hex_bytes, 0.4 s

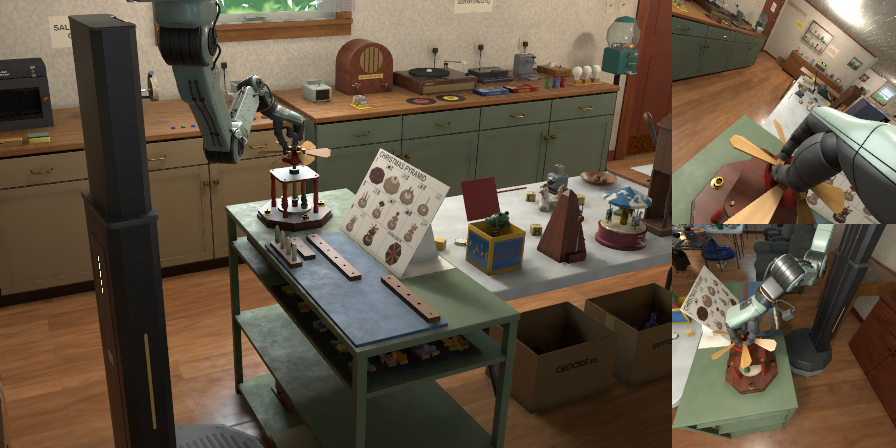R -148 721 2443, 7 99 9, 89 -10 45, 0, tips 21 43 149, 22 68 151, 8 54 75, -13 52 68. Base. Camera 1772, 0 38 92, 100 -1 0

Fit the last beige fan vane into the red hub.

8068238008017CD93DFFF7FD7D88127FC816809800800800800800800800800800
